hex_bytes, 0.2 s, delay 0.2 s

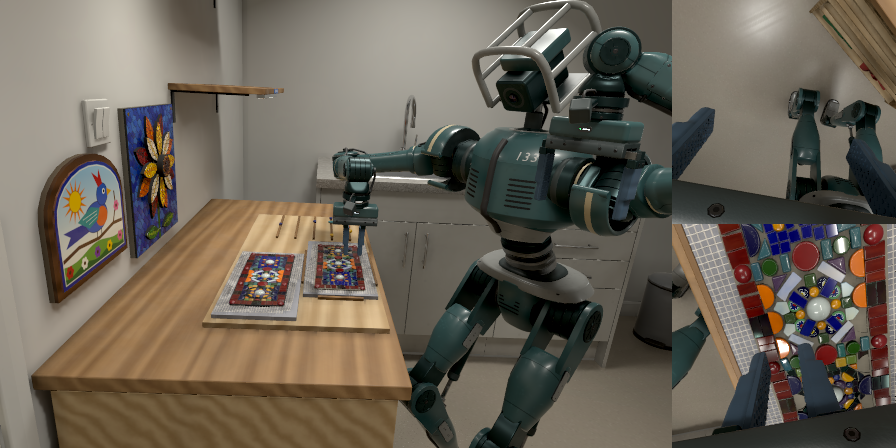R 64 395 1071, 0 100 0, -100 0 0, 24. L 373 142 646, 0 100 0, -55 0 84, 110. Base. Camera 449, 2 29 96, 100 -5 0

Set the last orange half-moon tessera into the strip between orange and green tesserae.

5D47F87D9800800800C70800800800800800800000800800800
